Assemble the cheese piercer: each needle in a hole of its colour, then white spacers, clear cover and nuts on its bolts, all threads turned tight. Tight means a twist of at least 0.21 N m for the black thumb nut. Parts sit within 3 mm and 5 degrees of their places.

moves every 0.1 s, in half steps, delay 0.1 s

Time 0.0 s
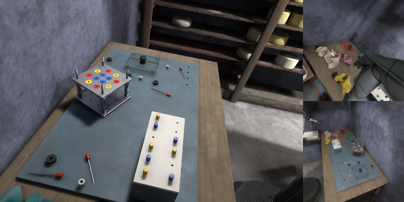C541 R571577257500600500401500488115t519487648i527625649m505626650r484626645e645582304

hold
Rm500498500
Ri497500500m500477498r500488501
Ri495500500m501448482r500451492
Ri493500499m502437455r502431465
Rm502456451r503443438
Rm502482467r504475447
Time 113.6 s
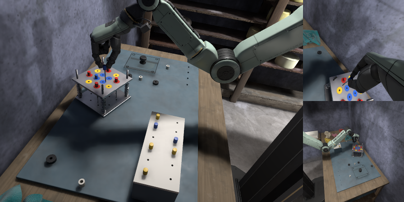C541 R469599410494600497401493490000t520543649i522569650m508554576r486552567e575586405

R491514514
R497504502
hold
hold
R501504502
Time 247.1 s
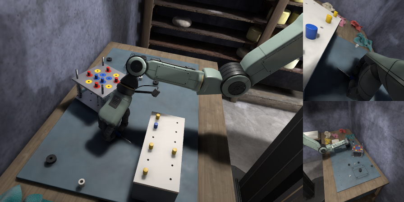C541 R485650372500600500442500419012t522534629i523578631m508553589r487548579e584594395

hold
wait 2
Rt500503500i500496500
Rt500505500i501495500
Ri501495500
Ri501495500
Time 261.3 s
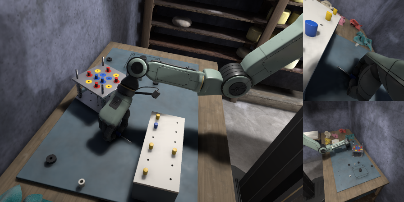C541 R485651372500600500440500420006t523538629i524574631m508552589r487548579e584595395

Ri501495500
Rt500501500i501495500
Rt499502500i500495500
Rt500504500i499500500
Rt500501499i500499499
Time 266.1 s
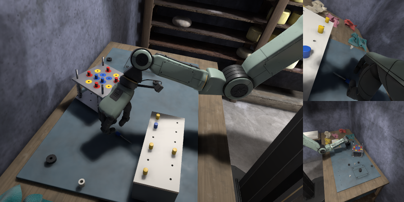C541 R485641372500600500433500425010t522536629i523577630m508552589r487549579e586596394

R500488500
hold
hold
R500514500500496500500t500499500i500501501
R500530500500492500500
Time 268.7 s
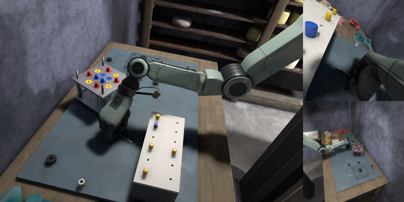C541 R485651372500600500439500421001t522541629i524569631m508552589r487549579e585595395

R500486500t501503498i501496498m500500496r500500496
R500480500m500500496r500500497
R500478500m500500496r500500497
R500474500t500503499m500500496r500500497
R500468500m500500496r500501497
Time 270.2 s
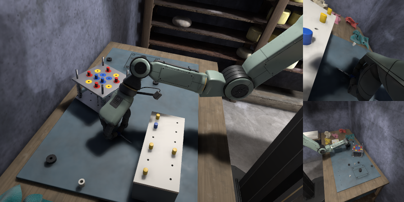C541 R485650372500600500434500425000t522542628i525568630m508553578r487551569e587597394

R500500500
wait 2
Rt500501500i500498500
Rt500501500i500499500
Rt500499500i500501500
hold
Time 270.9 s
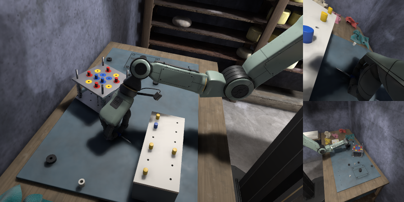C541 R485651372500600500434500425000t522541628i525568631m508553578r487551569e587597394

Rt500498499i500502499
Rt500498500
Rt500495500i499506500m500500502r500499502
Ri499507501m500499506r500498506
Rm500500507r500499507
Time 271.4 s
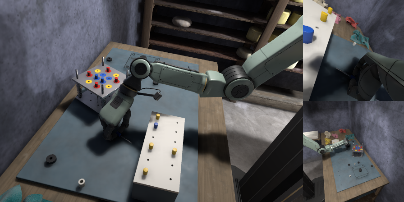C541 R485651372500600500434500425007t522537628i524573630m508553579r487550570e587597394

Rm500500507r500499507
Rt500500501i499501500m500500505
Rm500500504r500500503
Rm500500502
Rr500500501
hold
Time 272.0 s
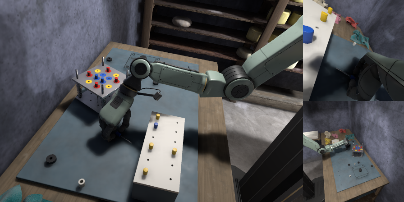C541 R485651372500600500434500425010t522536629i523577631m508553589r487549579e587597394

hold
R500492500
R500478500
R500464500
R500454500
R500454500
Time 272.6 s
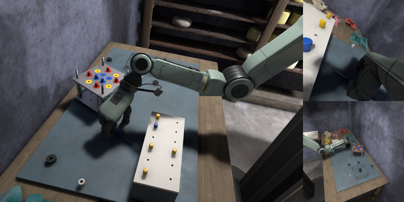C541 R485645372500600500434500425010t522536629i523577631m508553589r487549580e587597394

R500460500
R500472500
hold
hold
hold
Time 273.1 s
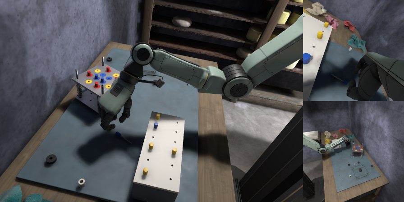C541 R485637372500600500434500425010t522536629i523577631m508553589r487549580e586596394

hold
R501514502500498500500t500499500i500501500
R501530502500494500500
R500540500500490500500
R500542500500490500500
R501538502
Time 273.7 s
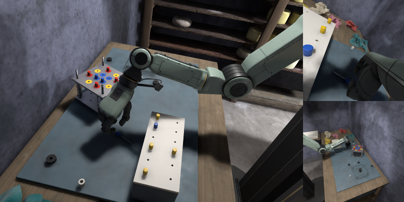C541 R485643372500600500437500422011t522535629i523578631m508553589r487549580e585596394

R501530502
R500524500
R500516500
R500508500
hold
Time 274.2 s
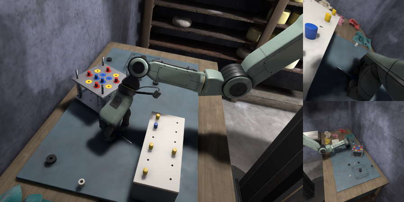C541 R485651372500600500439500421011t522535629i523578631m508553589r487549580e585596395

hold
hold
Rt500504500i500496500
Rt500505500i500495500
Ri501495500
Ri501495500
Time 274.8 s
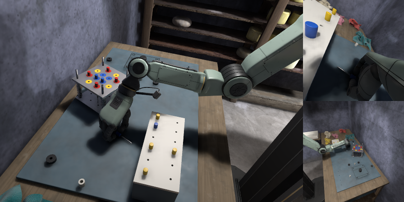C541 R485651372500600500439500421007t522538629i524575631m508553589r487549580e585596395

Ri501495500
Rt500501500i500495500
Rt500503500i500495500
Rt500501500i500500499
Rt500502498i500498498m500500499r500500499
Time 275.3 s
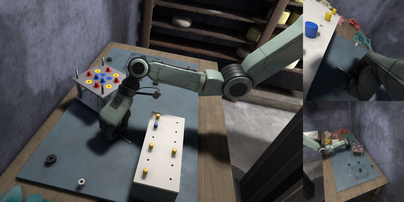C541 R485651372500600500439500421001t522540629i524568631m508553589r487549580e585596395

Rt501503498i501496498m500500496r500500496
R500496500
R500486500m500500496r500500496
R500480500t500504498m500500496r500500497
R500478500i500496498m500500496r500500497
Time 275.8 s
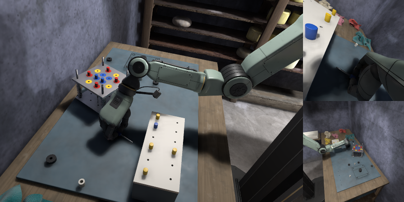C541 R485650372500600500439500421000t523541629i525567631m508553585r487549575e585596395

R500476500m500500496r500501497
R500468500
R500470500500504500500m500501497r500501497
R499478498500508500500
R499500498500508500500
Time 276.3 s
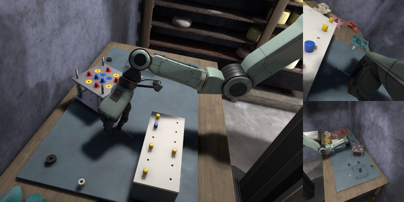C541 R485642372500600500438500422000t522541628i525567631m508553579r487550571e585596395

R500524500500508500500
R500536500
R500530500
R500522500500500500500
R502520499
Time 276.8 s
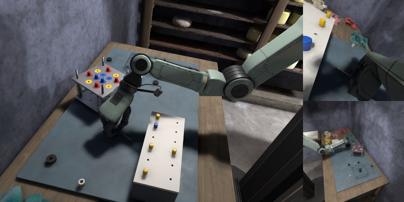C541 R485647372500600500433500425000t522541628i525567631m508554578r487550569e587597394

R502516499
hold
hold
hold
hold
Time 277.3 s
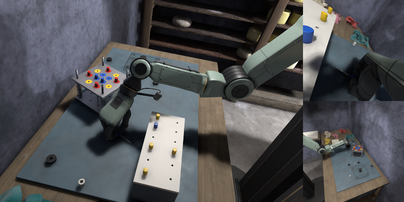C541 R485651372500600500433500425000t522541628i525567631m508554578r487550569e587597394

Rt501502500i501497499r500501500
Rt500501500i500499500
Rt500499500i500501500r500499500
Rr500499500
Rt500499499i500501499
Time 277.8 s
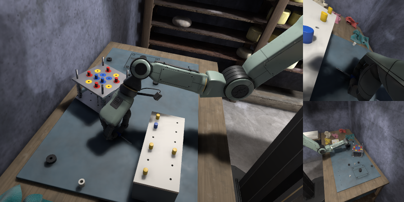C541 R485651372500600500433500425002t522540629i524568631m508554578r487550569e587597394

Rt500499500i500501500
Rt500497500i499503500
Rt500494500i499508500m500499503r500499503
Rt500496500m500499506r500499506
Rm500500507r500499507
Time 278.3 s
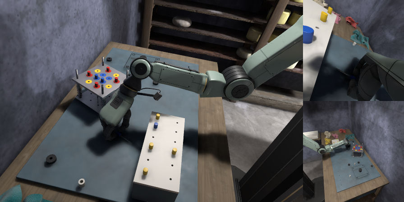C541 R485651372500600500433500425009t522536628i524574631m508553580r487549571e587597394

Rm500500507r500500506
Rt500501500m500500505r500500504
hold
Rm500500502r500500501
Rr500500501
hold
R500496500
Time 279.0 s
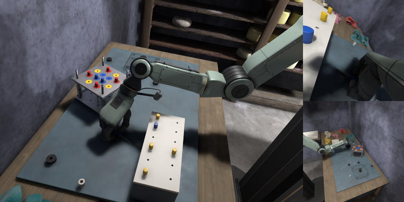C541 R485651372500600500433500425010t522536628i523577631m508553590r487548579e587597394

R500484500
R500472500
R500460500
R500452500
R500456500
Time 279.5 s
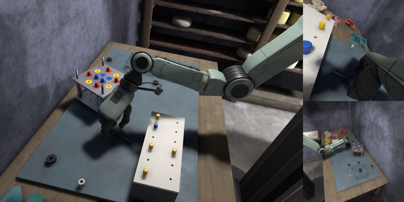C541 R485643372500600500433500425010t522536628i523577631m508553590r487548580e587597394

R500466500
R500480500
hold
hold
hold
R498516501500496500500t501499500i500501500
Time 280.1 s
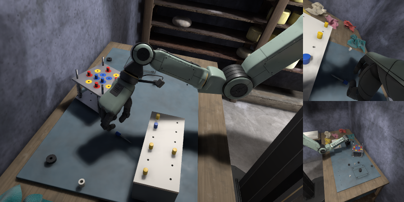C541 R485637372500600500433500425010t522536628i523577631m508553590r487548580e586596394

R498532501500490500500
R500540500500488500500
R500540500500488500500
R500538503
R501532502
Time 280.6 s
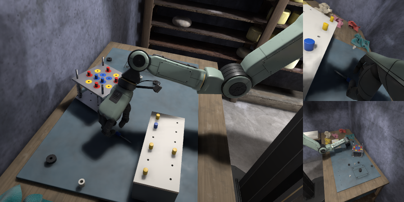C541 R485645372500600500440500420011t523535628i523578631m508553590r487548580e584595395

R500524500
R500516500
R500508500
hold
hold
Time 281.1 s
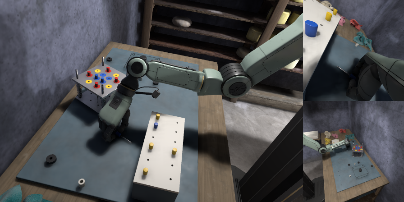C541 R485651372500600500440500420011t523535628i523578631m508553590r487548580e584595395

Rt500501500i500498500
Rt499504500i500495500
hold
Rt500503500i501495500
Ri500495500
Rt500502500i500495500
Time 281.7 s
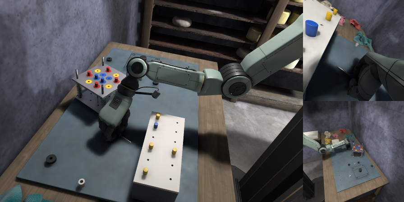C541 R485651372500600500440500420005t522539628i524573631m508553590r487548580e584595395

Ri501495500
Rt500503500i501495500
Rt500500499i500499499
Rt500502499i500498498m500500497r500500497
Rt501503498m500499496r500500496
